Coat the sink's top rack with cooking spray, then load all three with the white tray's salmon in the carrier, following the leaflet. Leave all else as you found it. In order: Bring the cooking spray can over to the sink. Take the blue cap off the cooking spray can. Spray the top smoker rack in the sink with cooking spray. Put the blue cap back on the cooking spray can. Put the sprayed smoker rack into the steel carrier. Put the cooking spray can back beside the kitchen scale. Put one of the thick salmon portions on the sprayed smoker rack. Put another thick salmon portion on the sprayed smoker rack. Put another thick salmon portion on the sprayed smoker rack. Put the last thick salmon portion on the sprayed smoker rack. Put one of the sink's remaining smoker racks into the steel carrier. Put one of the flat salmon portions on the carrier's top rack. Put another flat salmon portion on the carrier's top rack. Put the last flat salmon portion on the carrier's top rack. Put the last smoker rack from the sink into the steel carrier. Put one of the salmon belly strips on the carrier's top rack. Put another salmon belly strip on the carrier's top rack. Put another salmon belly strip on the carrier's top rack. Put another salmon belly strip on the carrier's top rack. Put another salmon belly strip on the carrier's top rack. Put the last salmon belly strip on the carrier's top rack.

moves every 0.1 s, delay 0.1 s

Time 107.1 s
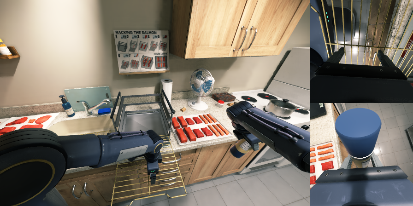C532 R614604330557582503505500400053e574538251 L496641317497600502485497599104e449538271 E492532

L499499499
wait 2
B501500500
L499498499 B510500500
B524500500
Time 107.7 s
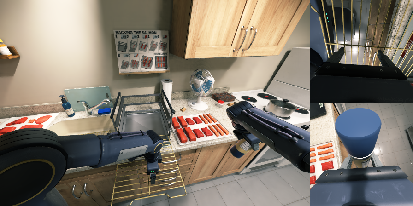C532 R614604330557582503505500400053e574538252 L496641317497600502485497599104e449538272 E492532

B537500500
B541500500
B533500499
B518500499
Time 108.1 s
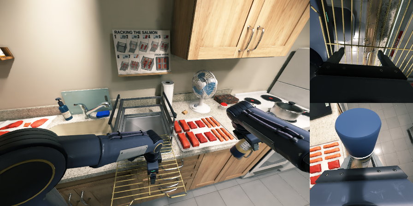C532 R614604330557582503506500400053e574538251 L496641317497600502485497599104e449538271 E492532

hold
hold
hold
hold
